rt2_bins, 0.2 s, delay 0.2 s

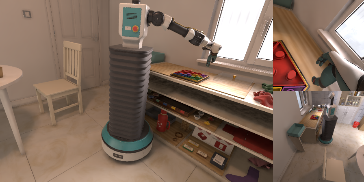R 389 -702 931, 2 0 -100, 99 -10 2, 44, tips 15 17 125, 23 76 126, 6 76 125, -10 40 67, -22 39 59. Base. Camera -1205 -351 1215, 89 21 -40, 26 -96 7

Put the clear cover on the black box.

0 128 128 128 128 128 128 138 128 128 128 128 128 128 128 128 128 128 128 128 128 128 128 115 108 131
